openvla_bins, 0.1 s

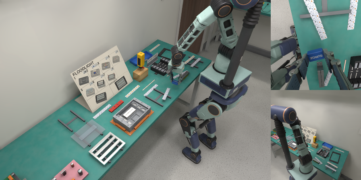R 288 -68 1552, 12 58 80, -86 -34 37, 43. Base. Camera 1112, -1 -72 -69

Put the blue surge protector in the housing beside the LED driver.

116 130 116 128 117 118 61 128 128 128
